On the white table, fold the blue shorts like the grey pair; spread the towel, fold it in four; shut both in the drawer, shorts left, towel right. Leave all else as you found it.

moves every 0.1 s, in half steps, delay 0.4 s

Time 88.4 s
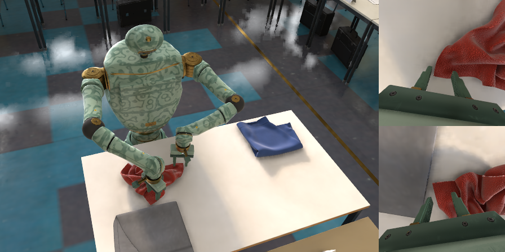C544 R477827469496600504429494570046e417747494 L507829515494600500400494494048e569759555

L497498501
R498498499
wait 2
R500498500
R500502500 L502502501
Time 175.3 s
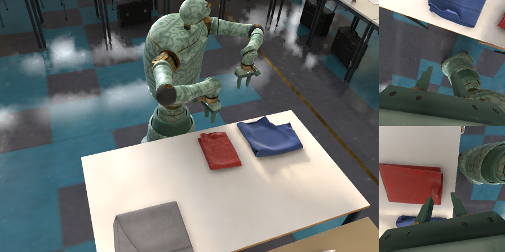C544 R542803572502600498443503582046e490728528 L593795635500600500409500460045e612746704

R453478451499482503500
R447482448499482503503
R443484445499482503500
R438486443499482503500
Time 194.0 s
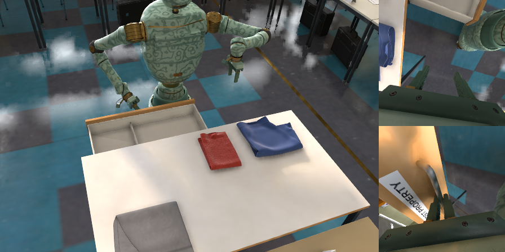C544 R447862639563554445480581555010e373784707 L580792650500600500459500591061e625752704

R497500514
R496500516
R496500516
R497500514
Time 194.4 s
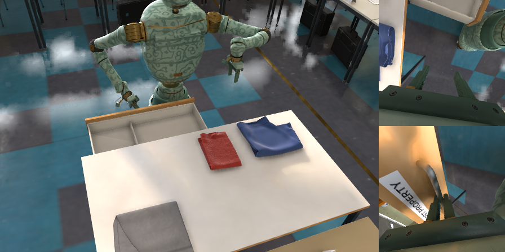C544 R446862641563554444480581555010e373783709 L580792650500600500459500591061e625752704

R497500514
R497500514
R496500516
R496500516
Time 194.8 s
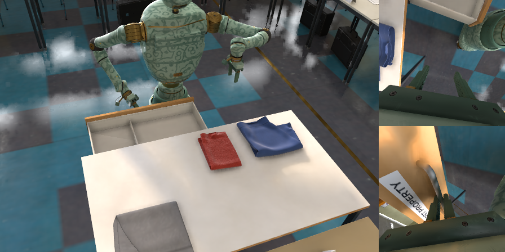C544 R445862644563554444480581555010e373782711 L580792650500600500459500591061e625752704

R496500516
R499500515
R499500515
R498500516
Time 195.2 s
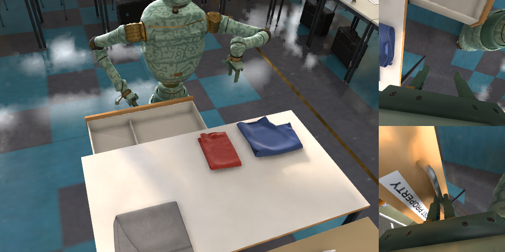C544 R444862646563554444480581555010e373781712 L580792650500600500459500591061e625752704

R498500516
R499500515
R499500515
R498500516
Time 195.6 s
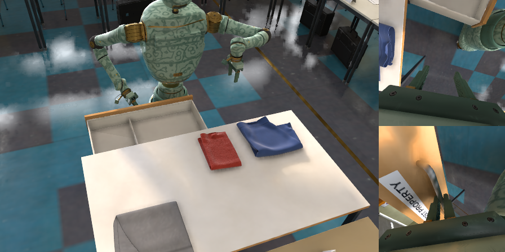C544 R443862648563554444480581555010e373780714 L580792650500600500459500591061e625752704

R498500516
R499500515
R499500515
R498500516
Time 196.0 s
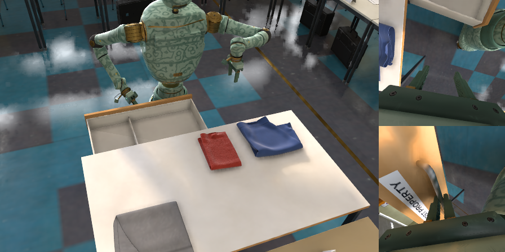C544 R442862651563554444480581555010e373779715 L580792650500600500459500591061e625752704

R498500516
R499500515
R499500515
R499500515
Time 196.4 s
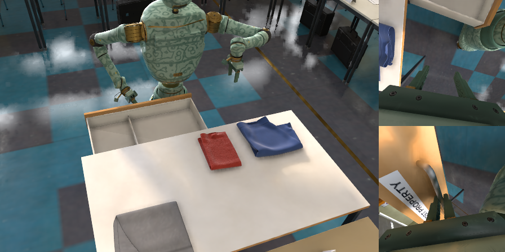C544 R442862653563554444480581555010e373777716 L580792650500600500459500591061e625752704

R498500516
R498500516
R498500516
R499500515
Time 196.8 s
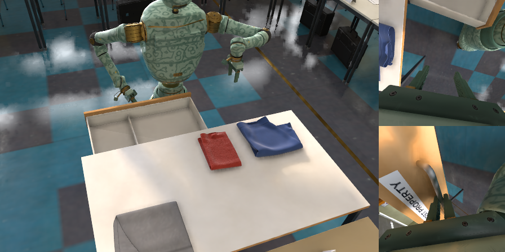C544 R441862655563554444480581555010e373776718 L580792650500600500459500591061e625752704

R499500515
R498500516
R498500516
R499500515
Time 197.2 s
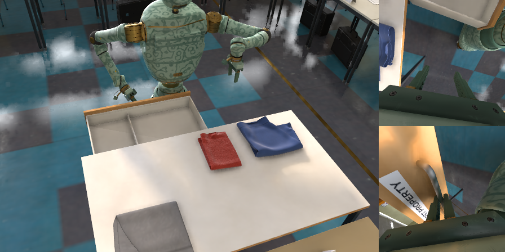C544 R440862658563554444480581555010e373775719 L580792650500600500459500591061e625752704

R500500511
hold
hold
R500500500500500500500
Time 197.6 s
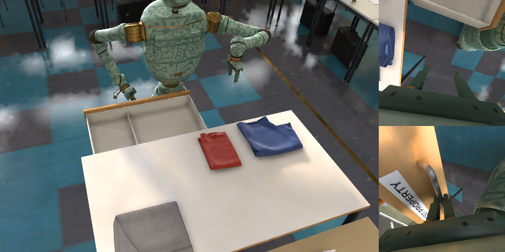C544 R439862660563554444480581555010e373774720 L580792650500600500459500591061e625752704

hold
hold
hold
R500500500500500500522
hold
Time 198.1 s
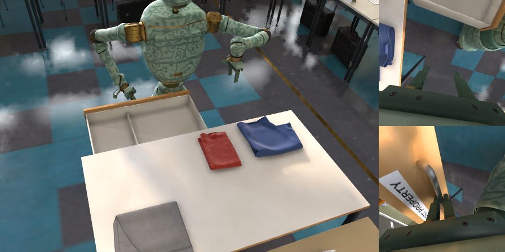C544 R439862661563554444480581555010e373773720 L580792650500600500459500591061e625752704

hold
hold
hold
hold
hold
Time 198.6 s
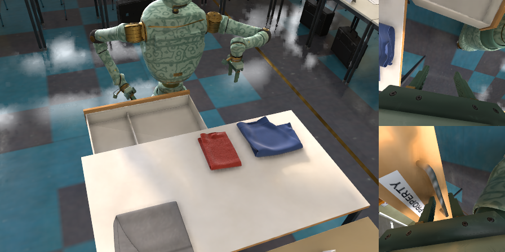C544 R439862661563554444480581555032e373774720 L580792650500600500459500591061e625752704

R497494509
R489490519502498501503
R485486524e485472495
R482486519e484474490
R484486515e487476493
R488482515499500497500e482478479
R489480513e464476434
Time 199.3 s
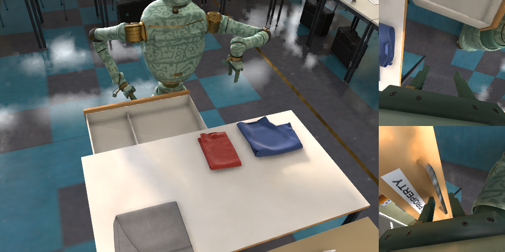C544 R437860664564554445479581555035e372772721 L580792650500600500459500591061e625752704

R476474506499500497500e446466377
R458464500e446456324
R443454492500502500503e467454301
R433442486e494450302
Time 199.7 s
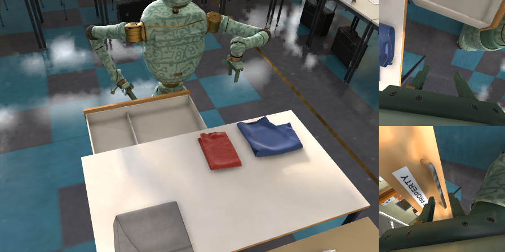C544 R434857667564553445480581555035e369766718 L580792650500600500459500591061e625752704

R425430479e520450320
R425426477e532454350
R431428473e535454389
R441436470497502497500e528454429
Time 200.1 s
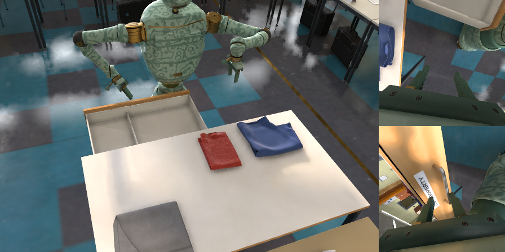C544 R425849667564554445480581555038e359757685 L580792650500600500459500591061e625752704

R456446469498502495503e519458458
R475460468498502495500e513466475
R497474461497502497500e511470481
R521482442495502496500
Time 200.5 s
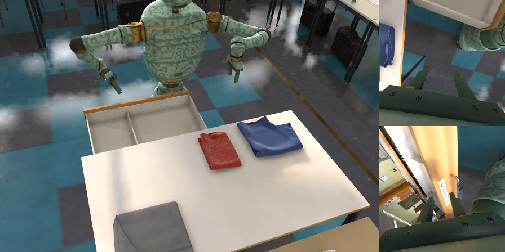C544 R409834662564554446479580555038e365747652 L580792650500600500459500591061e625752704

R540486425495502496504
R552490419495500496500
R558492421494500498500
R560494432
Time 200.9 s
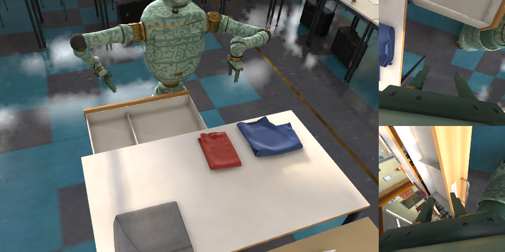C544 R405826654564552444480582554041e369739644 L580792650500600500459500591061e625752704

R563496444496500499500
R568500452e508502490
R575502457498500499504e505512493
R580502461498500499500e499520497
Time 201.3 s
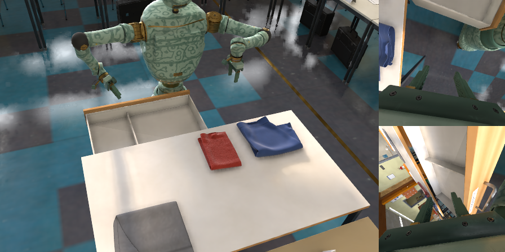C544 R416825637565549442482584551045e373733639 L580792650500600500459500591061e625752704

R582500461498500499505
R581502463498500499500e475540527 Le500498500
R575502468498502499500e456554558
R558500474501504498500e452562574
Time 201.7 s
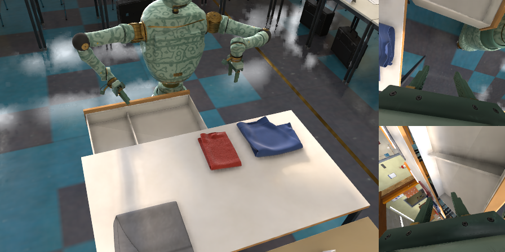C544 R431825626565547441483585549049e375733637 L580792650500600500459500591061e625752704

R538500482504504499500e450574605
R528500482504504501500e458584617 L498502499499502502500
R534496482504504499500
R546496478506506496503 L499502497500502500503
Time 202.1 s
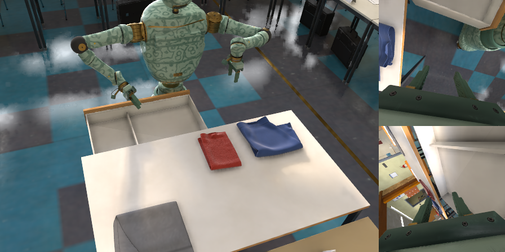C544 R448826619565546440484586548050e370741643 L580792650500600500459500591061e625752704

R563496472508508494500 L498502493
R573496467510510495500 L494504492
R583494464512512496500e550592463 L491506488500502500500
R588492461514512497504e564582440 L490508486
